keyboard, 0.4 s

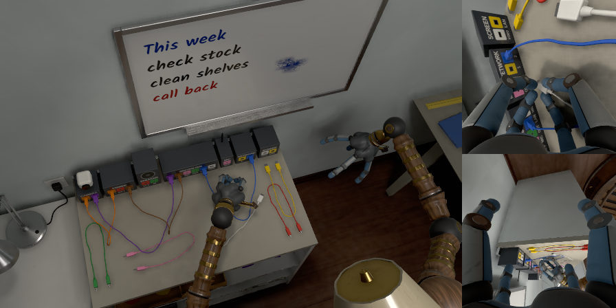R 532 1660 870, -50 86 -6, -52 -36 -77, 195, tips 0 -110 179, 109 0 179, 0 109 179, -109 0 179. L 78 1728 789, 16 61 77, 60 56 -57, 20, tips 0 22 177, 18 0 175, 0 -17 175, -21 -4 177. Base. Camera 1755, 4 88 47, 100 -4 0

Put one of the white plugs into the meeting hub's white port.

L> r4 x1
